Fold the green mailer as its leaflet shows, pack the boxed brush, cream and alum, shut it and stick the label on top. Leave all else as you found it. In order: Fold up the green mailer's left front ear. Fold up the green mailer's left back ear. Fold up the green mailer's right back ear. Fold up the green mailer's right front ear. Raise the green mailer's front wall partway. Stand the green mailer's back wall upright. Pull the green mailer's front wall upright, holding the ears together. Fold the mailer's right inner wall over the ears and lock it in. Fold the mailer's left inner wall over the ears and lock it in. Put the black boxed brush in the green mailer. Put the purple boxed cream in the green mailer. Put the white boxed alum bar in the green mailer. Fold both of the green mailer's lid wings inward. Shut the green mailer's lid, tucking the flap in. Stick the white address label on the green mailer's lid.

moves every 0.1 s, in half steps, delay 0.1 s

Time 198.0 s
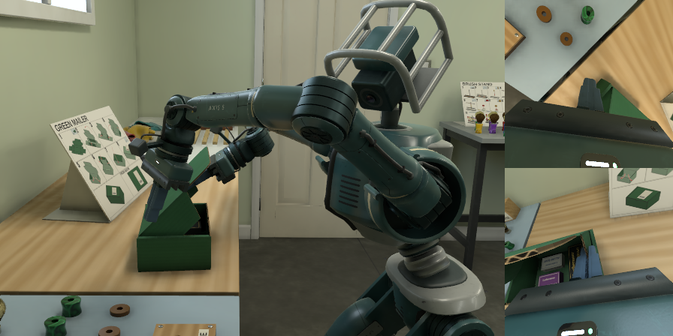C513 R459587567415552492492503600002e508552645 L450582489470595497440484579000e527522444

L449514528515472491500
L450512533514470489500e455524557
L449512535516470488500e457528561
L451512534516472488500e459536560
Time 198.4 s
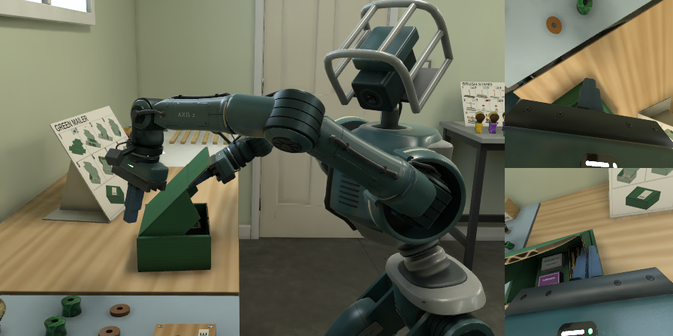C513 R459587567415552492492503600002e508553645 L439585496479598503423482561000e517528455

L456514536514472489500
L464512540515470491500
L474512546517470490500
L484512551516472488500
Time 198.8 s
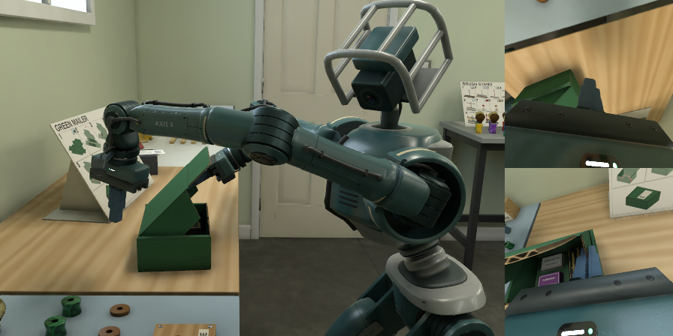C513 R459587567415552492492503600002e508553645 L431588505487598511410483539000e508536468

L493512558514472489500
L497512560514470489500
L498512559516470488500
L498512559517470490500
